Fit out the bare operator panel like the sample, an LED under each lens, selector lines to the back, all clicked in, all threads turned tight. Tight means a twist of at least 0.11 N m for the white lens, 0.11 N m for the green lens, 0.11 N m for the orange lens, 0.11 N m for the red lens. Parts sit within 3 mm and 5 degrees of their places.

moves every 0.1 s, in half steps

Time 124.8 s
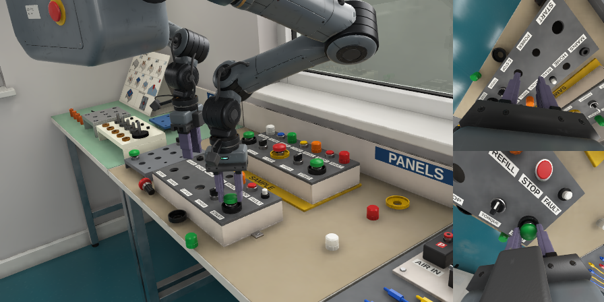C522 R490628490500600499599500487034e555532465 L465614533500600500547500588035e431522593

R501520501
R501526501
R500530500
hold
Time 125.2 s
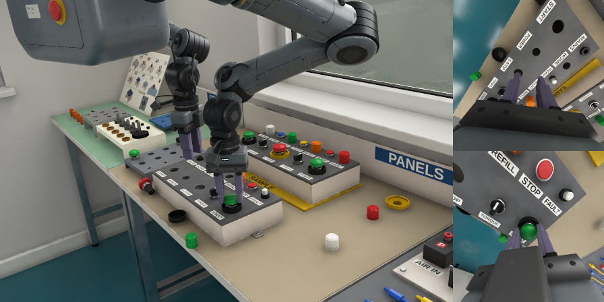C522 R490628490500600499599500487034e555533465 L466614533500600500547500588035e431522593

hold
hold
R500512500
R500498500e501494504
R501496501
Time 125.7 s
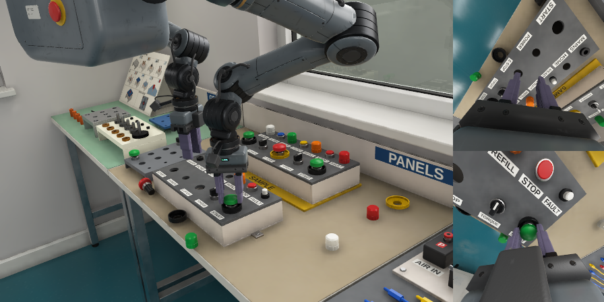C522 R490629490500600499599500487034e555532465 L465614533500600500547500588035e431522593

R501494501
hold
hold
R501496501500500500511
R501500501
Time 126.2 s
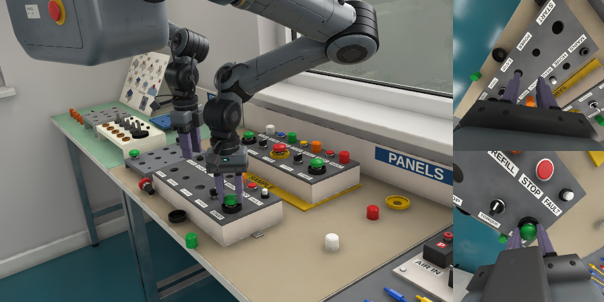C522 R490629490500600499599500487034e555532465 L465613533500600500547500588035e431522593

hold
R500500500
hold
hold
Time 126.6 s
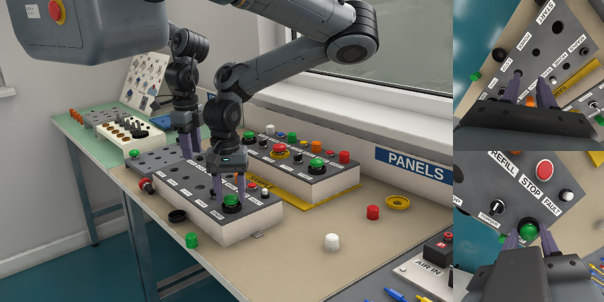C522 R490628490500600499599500487045e555532465 L465614533500600500547500588035e431522593

hold
hold
R500476500 L499502479500492500509e521496491
R504454496 L500504456500484500500e547490477
R532456472 L502506432500480500500e573482461
